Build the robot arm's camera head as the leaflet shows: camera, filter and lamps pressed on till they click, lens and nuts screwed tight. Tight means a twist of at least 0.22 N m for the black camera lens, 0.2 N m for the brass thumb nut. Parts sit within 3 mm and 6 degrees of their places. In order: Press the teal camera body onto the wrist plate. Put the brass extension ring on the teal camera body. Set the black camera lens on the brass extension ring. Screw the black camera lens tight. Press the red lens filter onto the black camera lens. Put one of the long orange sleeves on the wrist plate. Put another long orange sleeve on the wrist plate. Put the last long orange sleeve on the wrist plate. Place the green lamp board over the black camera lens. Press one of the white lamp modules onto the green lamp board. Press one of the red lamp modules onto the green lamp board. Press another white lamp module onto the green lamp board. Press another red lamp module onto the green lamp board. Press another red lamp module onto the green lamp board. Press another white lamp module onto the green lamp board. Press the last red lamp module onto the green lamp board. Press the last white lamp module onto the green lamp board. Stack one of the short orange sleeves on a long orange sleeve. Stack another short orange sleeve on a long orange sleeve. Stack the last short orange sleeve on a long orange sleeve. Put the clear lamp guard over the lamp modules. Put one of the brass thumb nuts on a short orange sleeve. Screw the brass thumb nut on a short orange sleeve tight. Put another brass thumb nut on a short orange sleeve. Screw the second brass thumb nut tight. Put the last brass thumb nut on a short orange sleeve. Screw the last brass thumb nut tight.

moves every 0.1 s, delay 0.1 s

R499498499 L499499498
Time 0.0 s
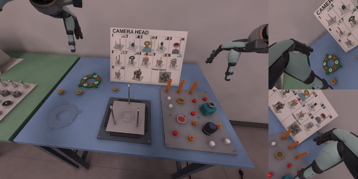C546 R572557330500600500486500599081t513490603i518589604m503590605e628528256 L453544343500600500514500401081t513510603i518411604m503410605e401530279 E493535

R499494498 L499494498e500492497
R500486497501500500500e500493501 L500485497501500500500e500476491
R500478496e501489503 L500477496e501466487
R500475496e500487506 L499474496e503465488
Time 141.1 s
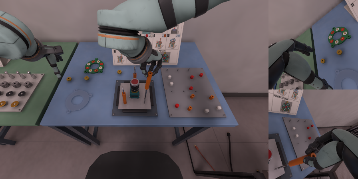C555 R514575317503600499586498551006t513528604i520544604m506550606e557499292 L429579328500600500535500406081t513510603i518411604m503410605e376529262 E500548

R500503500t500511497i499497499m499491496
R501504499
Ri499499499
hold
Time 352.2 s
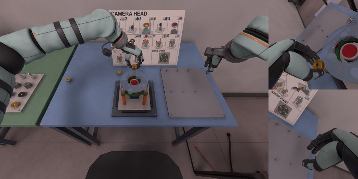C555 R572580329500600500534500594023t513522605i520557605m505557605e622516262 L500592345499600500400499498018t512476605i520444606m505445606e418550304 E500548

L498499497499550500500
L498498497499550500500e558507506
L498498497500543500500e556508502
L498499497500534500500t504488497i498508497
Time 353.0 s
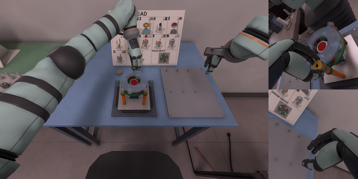C555 R572580329500600500534500594023t513522605i520557605m505557605e621516262 L500592345501600500462500592019t512477605i521446606m506446605e455556307 E500548

Lt499501500i500498500m500498500
Lt500502500i500498500m500498499
Lt500503499i500497500m500498499
L499499498t501506500i500492500m500493500
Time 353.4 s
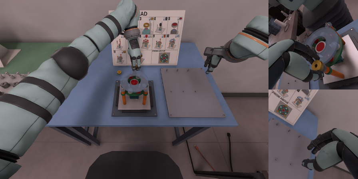C555 R572580329500600500534500594023t513522605i520557605m505557605e621516263 L500592345500600500463500593023t511479605i521444606m506443605e457556307 E500548

Li499493500m500492500
Lt502503500i499496500m500495500
Lt501501500m500499500
Lm500502500
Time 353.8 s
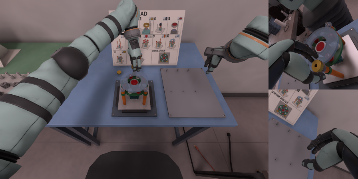C555 R572580329500600500534500594023t513522605i520557605m505557605e621516263 L500592345499600500463499593035t512484605i520437606m506436605e457556307 E500548

hold
Lm500501500
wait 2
L498498498500479500500
L499498498500458500500e456531501
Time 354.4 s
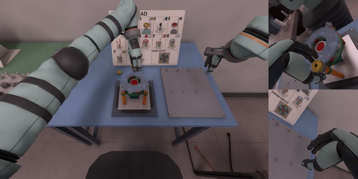C555 R572580329500600500534500594023t513522605i520557605m505557605e621516263 L500592345499600500459499591034t512484605i520437606m506438605e457556307 E500548

L497499499500451499500
L497499499500450499500
L499498499500450499500
L500498498500450499500
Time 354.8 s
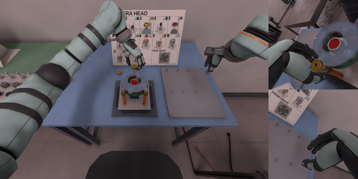C555 R572580329500600500534500594023t513522605i520557605m505557605e622516262 L500592345498600500408498540034t512484605i520437606m506438605e438569305 E500548

L500498498501450499500e471519489
L500499499501450499500
L499499499500450498500e483506493
L499498498500451499500
